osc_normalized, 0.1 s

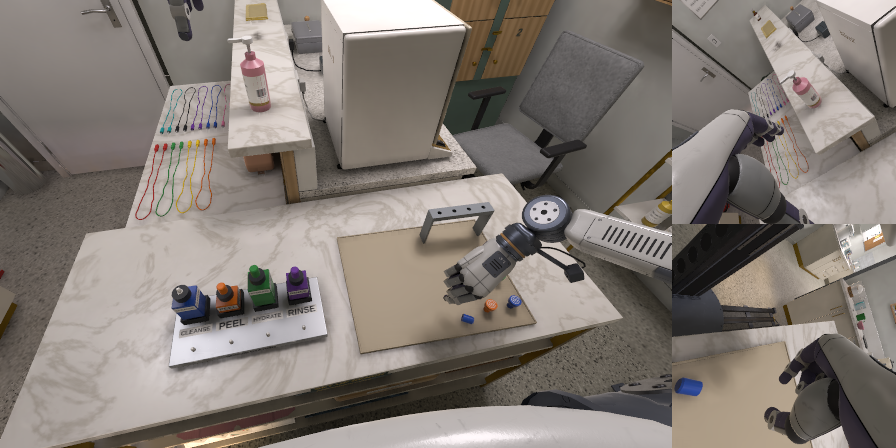R 357 -321 110, 26 28 -92, -58 81 8, 17, tips 15 24 124, 15 70 125, 6 43 74, -10 40 66, -21 39 59. L 620 81 560, 0 0 -100, -100 0 0, 96, tips 15 12 123, 21 -106 124, 4 -106 125, -13 -107 122, -28 -104 102. Base. Camera 125 -15 688, 62 -13 -77, -20 -98 0

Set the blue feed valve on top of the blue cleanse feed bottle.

[-0.043, -0.054, -0.029, 0.011, -0.044, 0.095, 0.64, 0.000, 0.000, 0.000, 0.000, 0.000, 0.000, 0.000, 0.000, 0.000, 0.000, 0.000, 0.000, 0.000, 0.000, 0.000, 0.000, 0.000, 0.000, 0.000, 0.000, 0.000, -1.00, 0.000, 0.000, 0.000, 0.000, 0.000, 0.000, 0.000, 0.000, 0.000, 0.000, 0.000, 0.000, 0.000, 0.000, 0.000, 0.000, 0.000, 0.000]
